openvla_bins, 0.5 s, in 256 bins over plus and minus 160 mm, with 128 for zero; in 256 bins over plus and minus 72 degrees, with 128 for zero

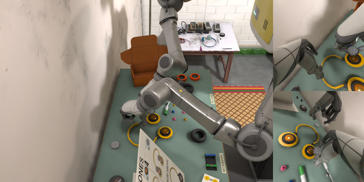R 65 87 1162, 7 75 66, -88 36 -32, 18, tips 16 28 123, 17 75 124, 7 48 69, -11 46 61. L -9 128 1054, 7 74 67, 88 27 -38, 29, tips 15 -19 122, 17 -82 123, 7 -47 80, -11 -44 71. Camera 887, -6 -74 -67

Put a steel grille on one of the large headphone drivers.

128 129 129 128 127 128 7 128 128 128 128 128 128 128 127 129 128 128 128 127 127 128 128 128 128 72 128 128 128 128 128 128 128 128 128 128 128 128
